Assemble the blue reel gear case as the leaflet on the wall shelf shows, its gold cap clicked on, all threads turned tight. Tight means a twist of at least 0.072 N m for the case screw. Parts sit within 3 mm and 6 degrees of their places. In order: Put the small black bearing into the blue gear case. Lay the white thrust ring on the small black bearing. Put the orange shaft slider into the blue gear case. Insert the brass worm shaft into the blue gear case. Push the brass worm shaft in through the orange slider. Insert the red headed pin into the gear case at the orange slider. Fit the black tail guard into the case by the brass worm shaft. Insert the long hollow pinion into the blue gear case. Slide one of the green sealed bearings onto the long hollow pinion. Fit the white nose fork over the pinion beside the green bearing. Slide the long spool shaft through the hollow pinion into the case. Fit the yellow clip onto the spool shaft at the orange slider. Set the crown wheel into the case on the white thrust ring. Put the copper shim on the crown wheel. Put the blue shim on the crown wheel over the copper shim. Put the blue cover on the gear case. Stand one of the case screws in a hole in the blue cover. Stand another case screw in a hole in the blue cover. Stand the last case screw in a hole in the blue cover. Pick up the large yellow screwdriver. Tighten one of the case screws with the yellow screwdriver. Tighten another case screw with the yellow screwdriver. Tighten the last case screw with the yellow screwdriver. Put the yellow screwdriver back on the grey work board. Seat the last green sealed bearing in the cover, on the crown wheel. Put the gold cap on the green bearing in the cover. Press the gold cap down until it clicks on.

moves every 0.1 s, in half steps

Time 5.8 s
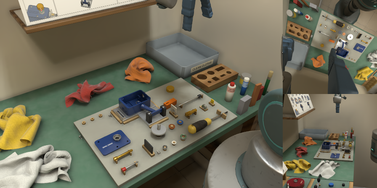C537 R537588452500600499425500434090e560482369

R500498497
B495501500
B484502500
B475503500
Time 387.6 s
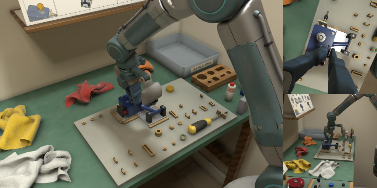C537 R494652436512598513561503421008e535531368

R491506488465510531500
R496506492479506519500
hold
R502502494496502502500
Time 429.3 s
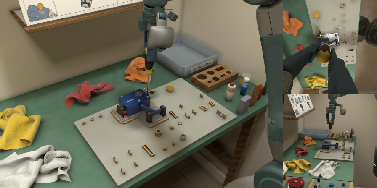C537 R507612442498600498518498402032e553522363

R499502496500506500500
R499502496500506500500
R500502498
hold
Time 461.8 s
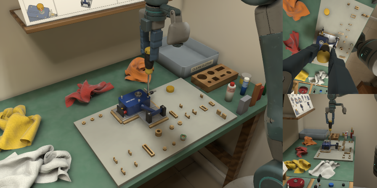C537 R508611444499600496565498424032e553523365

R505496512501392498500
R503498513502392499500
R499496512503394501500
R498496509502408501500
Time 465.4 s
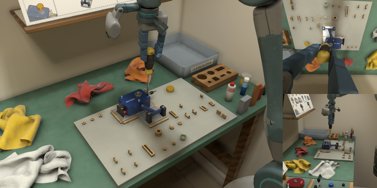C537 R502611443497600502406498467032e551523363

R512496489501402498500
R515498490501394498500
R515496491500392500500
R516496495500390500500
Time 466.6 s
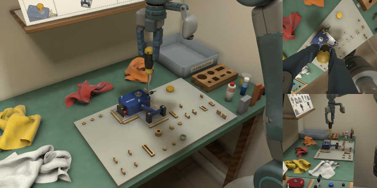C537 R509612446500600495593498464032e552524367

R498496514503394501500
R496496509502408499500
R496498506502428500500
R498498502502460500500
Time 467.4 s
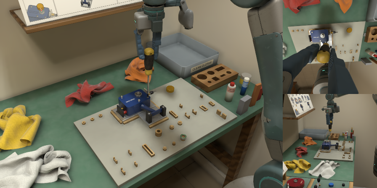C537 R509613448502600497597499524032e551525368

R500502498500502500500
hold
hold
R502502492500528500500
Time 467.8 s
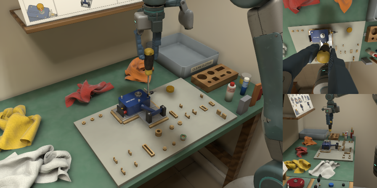C537 R509613448502600497597499523032e551526369

R503502486500556500500
R503502482500584500500
R501502482498600500500
R498502482496610500500
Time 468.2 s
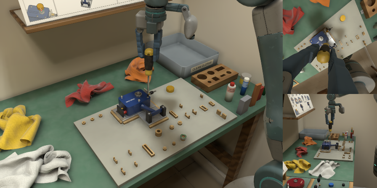C537 R509613446500600497595499469032e552524366

R496502482496610501500
R493502483498610501500
R490502485498610501500
R487502487499612502500
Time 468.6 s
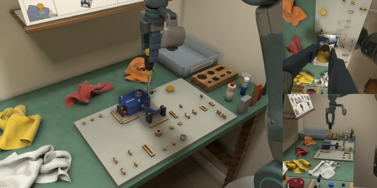C537 R507613443498600497536498407032e553523364

R486502488499612502500
R485502494499612502500
R484502497498610502500
R486502500498610502500
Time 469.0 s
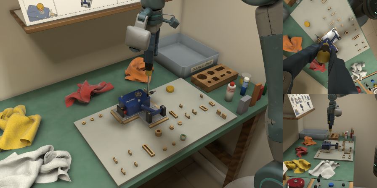C537 R505613442497600499467498406032e552522363

R486502503501612502500
R489502504501612502500
R490502507500608503500
R493502507500592503500
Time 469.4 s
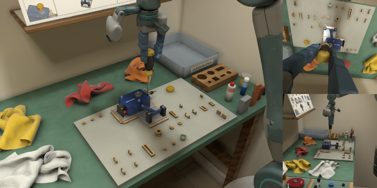C537 R502613443498600502406499466032e551523363

R496502505501572503500
R499502502499542502500
R500502500
R500502498500504500500
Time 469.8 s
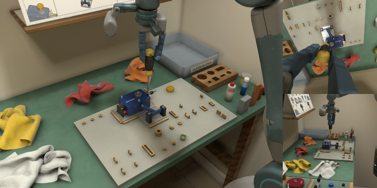C537 R501613444498600503401498490032e551523364

hold
hold
R502494498500494500500
R502488496500486500500
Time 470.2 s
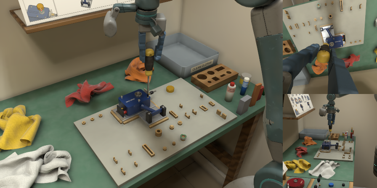C537 R501613444498600503401499489032e551523364

R505488494500466500500
R505492491500444500500
R509496488500418500500
R513496488500402500500
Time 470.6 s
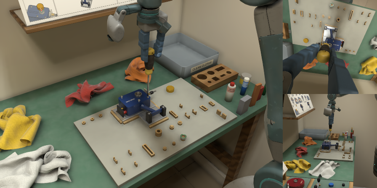C537 R502612443497600502412498452032e552522362

R516498491500394500500
R515498494500392500500
R515498496500390500500
R515498499502390499500
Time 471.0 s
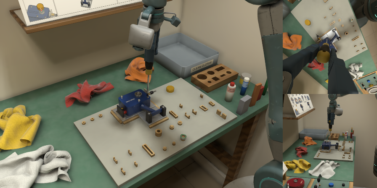C537 R505612442496600499482498402032e553522362

R518498503501392498500
R516496505500392498500
R513496507500392500500
R510496509502390501500
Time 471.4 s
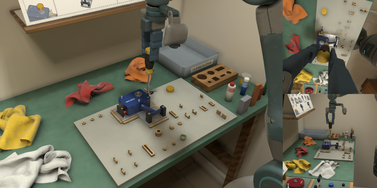C537 R508612443497600496549498413032e553523364

R508498511503390499500
R505498512501392498500
R503498513502392499500
R498496514503394501500
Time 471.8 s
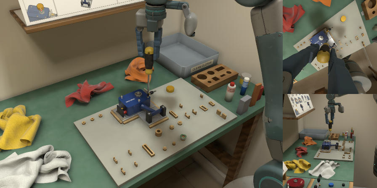C537 R509612446501600496596498474032e552524367

R496496509502408501500
R496498506502428500500
R498498502500460500500
R498500500
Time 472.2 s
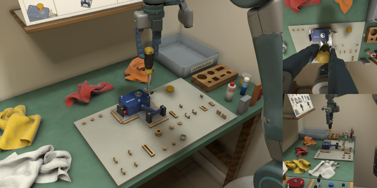C537 R508612448502600497597499526032e551525369

R501504496500502500500
R501508496500506500500
hold
R500504498500502500500
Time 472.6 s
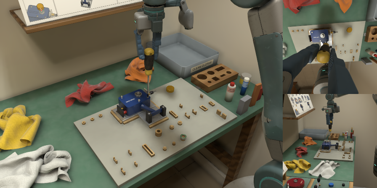C537 R509613448502600497597499523032e551525369

hold
hold
R502504492500528500500
R505504487500556500500
R505502483500584500500
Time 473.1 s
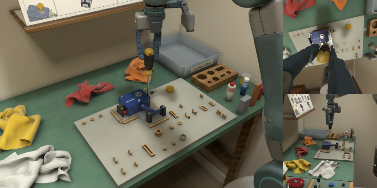C537 R509613447501600497600499504032e552525368

R501502482498600500500
R498502482496608500500
R496502482496610501500
R492502482498612501500
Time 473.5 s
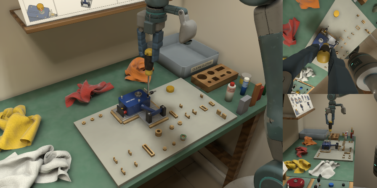C537 R509613444499600497576499435032e553523365

R488502484498612501500
R487502487497610500500
R487502491496610503500
R485502494497612503500
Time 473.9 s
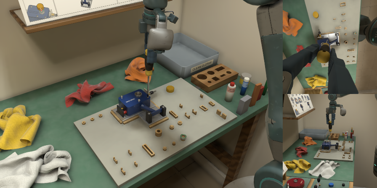C537 R506613442497600498506499400032e553522363

R484502495500612502500
R484502500498610502500
R486502503499610503500
R487502505499612503500
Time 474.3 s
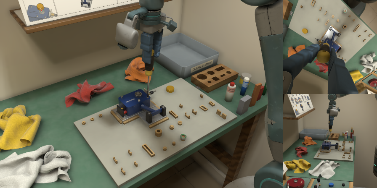C537 R503613442497600501440499420032e552522363

R490502507500608503500
R493502507499592502500
R496502505499572502500
R498502501499542502500
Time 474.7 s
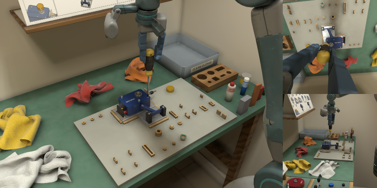C537 R501613444498600503402499478032e551523364

R500502498500516502500
R500502498500504500500
hold
hold
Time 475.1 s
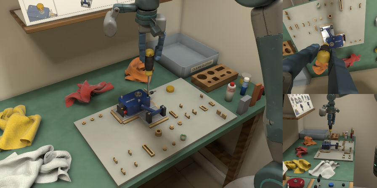C537 R501613444498600503400499491032e550523364

R500496496500494502500
R502488496500486502500
R503488494500466500500
R505492491500442500500
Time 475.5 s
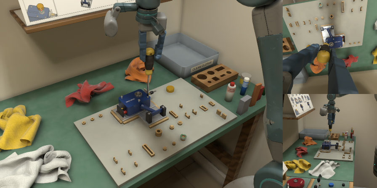C537 R501612444497600503401498483032e551523363

R509496488500418500500
R515496488500402500500
R516496491500394500500
R515498494500392500500
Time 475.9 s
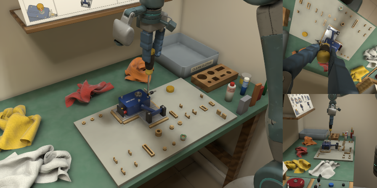C537 R504612442496600501437498422032e553522362

R515498496502392499500
R517498498502392499500
R517496501501390498500
R517498506500390498500
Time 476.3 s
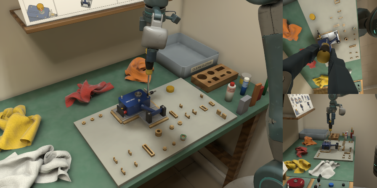C537 R507612442496600498511498401032e554522363

R513498509500392500500
R511496510500392500500
R508496511503390499500
R505498512503390500500
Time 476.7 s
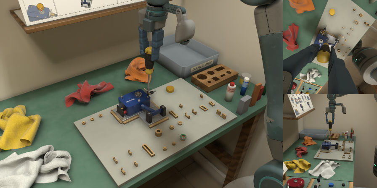C537 R509612445499600495579498439032e553524366

R500498513503392500500
R498496514502394499500
R497496511502408499500
R496498506500430500500
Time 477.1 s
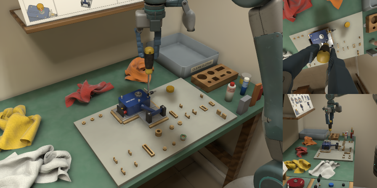C537 R509612448502600496600498509032e551525368

R498498502502460502500
R500500498
R501504496500502500500
R501508496500506500500
